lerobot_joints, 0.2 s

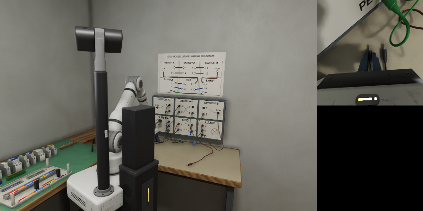R joints 71 37 107 -47 21 80, 196 -580 15, -14 -41 -90, -95 32 0, 10. Torso joints 480. Base. Camera -730 605 556, 61 -78 -16, -79 -62 2
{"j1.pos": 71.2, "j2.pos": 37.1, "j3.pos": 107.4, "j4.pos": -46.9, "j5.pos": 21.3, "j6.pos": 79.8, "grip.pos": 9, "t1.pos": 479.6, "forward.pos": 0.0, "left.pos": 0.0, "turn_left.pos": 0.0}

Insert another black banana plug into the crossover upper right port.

{"j1.pos": 71.1, "j2.pos": 36.9, "j3.pos": 107.4, "j4.pos": -46.5, "j5.pos": 21.4, "j6.pos": 79.4, "grip.pos": 0, "t1.pos": 479.6, "forward.pos": -0.1, "left.pos": 0.0, "turn_left.pos": 0.0}
